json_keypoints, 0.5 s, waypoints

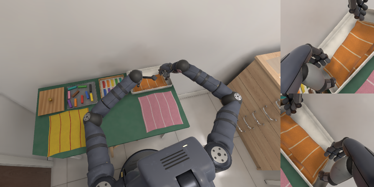R 621 -241 92, -5 -2 -100, 95 29 -5, 39, tips 15 21 124, 21 75 125, 4 76 125, -13 76 122, -28 77 109. L 616 -58 93, -6 2 -100, -95 32 6, 39, tips 15 -21 124, 21 -74 125, 4 -76 125, -13 -76 121, -28 -78 109. Base. Camera 110 106 924, 45 -16 -88, -28 -96 3
{"right": {"points": [626.5, -238.6, 212.3, 592.6, -249.4, 93.9, 648.8, -232.1, 90.9], "thumb": [15.2, 21.2, 124.4], "index": [21.0, 74.5, 125.3], "middle": [3.9, 75.6, 125.2], "ring": [-12.7, 75.7, 121.9], "little": [-27.9, 77.4, 109.0]}, "left": {"points": [623.0, -59.5, 212.4, 588.2, -48.2, 94.3, 644.3, -66.9, 90.8], "thumb": [14.9, -20.8, 124.3], "index": [21.1, -74.4, 125.4], "middle": [3.9, -75.7, 125.0], "ring": [-12.7, -76.0, 121.4], "little": [-27.7, -77.6, 109.1]}, "base": [0.0, 0.0, 0.000]}

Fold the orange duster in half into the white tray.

{"right": {"points": [682.9, -231.8, 187.1, 649.2, -243.8, 69.5, 699.4, -226.7, 65.4], "thumb": [14.7, 23.9, 124.3], "index": [21.0, 71.1, 125.2], "middle": [3.9, 71.9, 125.2], "ring": [-12.7, 72.8, 121.9], "little": [-27.9, 74.7, 109.0]}, "left": {"points": [674.7, -59.1, 187.0, 640.0, -47.9, 70.0, 687.3, -63.2, 65.2], "thumb": [15.5, -24.9, 123.7], "index": [21.1, -72.5, 124.9], "middle": [3.9, -72.4, 125.1], "ring": [-12.7, -72.4, 121.4], "little": [-27.8, -74.5, 109.1]}, "base": [0.6, 0.0, 0.000]}
